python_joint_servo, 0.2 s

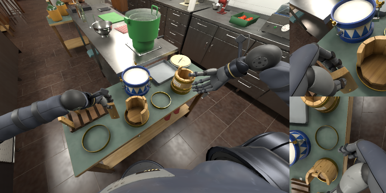R joints -24 72 39 130 -90 80 -48, 414 -320 1176, 40 80 -45, 15 -54 -83, 96, tips 15 -12 123, 21 106 124, 4 106 125, -13 107 122, -28 104 102. L joints 65 49 -82 123 44 -64 80, 471 87 1035, -10 -30 -95, -99 11 7, 12, tips 15 -32 124, 24 -60 125, 6 -59 126, -10 -43 56, -22 -41 51. Torso joints 825. Base. Head -14 53. Camera 122 -18 1528, 58 -15 -80, -24 -97 0
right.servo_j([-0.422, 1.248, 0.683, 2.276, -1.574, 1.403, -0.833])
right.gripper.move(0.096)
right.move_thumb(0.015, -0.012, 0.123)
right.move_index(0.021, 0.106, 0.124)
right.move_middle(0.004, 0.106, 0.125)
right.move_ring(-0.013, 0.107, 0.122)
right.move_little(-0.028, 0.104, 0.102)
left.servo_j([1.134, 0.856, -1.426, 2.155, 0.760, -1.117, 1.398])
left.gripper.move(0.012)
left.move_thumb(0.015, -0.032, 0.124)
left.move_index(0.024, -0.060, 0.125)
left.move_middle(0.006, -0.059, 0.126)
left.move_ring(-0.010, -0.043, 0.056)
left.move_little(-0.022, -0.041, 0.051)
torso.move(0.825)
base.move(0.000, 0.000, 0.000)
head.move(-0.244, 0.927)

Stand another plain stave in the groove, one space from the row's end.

right.servo_j([-0.423, 1.247, 0.682, 2.275, -1.574, 1.402, -0.834])
left.servo_j([1.142, 0.735, -1.498, 2.055, 0.863, -0.964, 1.104])
left.gripper.move(0.000)
left.move_thumb(0.018, -0.054, 0.116)
left.move_index(0.022, -0.050, 0.122)
left.move_middle(0.005, -0.048, 0.120)
left.move_little(-0.021, -0.041, 0.051)
